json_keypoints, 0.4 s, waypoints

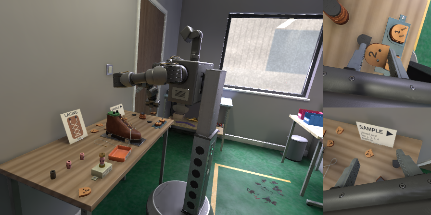R 578 -71 257, 51 43 -74, 64 -76 0, 76. L 367 -38 114, 12 -44 -89, -97 -25 0, 45. Base. Camera -401 1191 544, 47 -84 -26, -85 -51 9
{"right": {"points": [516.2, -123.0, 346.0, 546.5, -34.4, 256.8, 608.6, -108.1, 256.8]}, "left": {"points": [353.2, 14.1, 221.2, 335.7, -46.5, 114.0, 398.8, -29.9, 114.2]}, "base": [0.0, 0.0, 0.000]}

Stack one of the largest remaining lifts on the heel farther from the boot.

{"right": {"points": [516.0, -122.7, 345.9, 546.2, -34.1, 256.7, 608.4, -107.8, 256.7]}, "left": {"points": [302.6, -32.8, 194.8, 285.2, -91.5, 87.8, 340.8, -80.5, 87.7]}}
